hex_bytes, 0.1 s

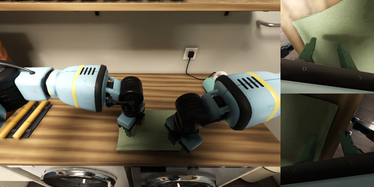R 137 441 206, 4 100 7, 52 4 -85, 50. L -32 439 271, -2 100 4, 50 -2 87, 50. Base. Head 0 42. Camera 502, 0 67 74, 100 0 0

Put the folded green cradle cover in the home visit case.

7B87B380282681F6BA8AA8088B58187E580E9408C5800800800800800
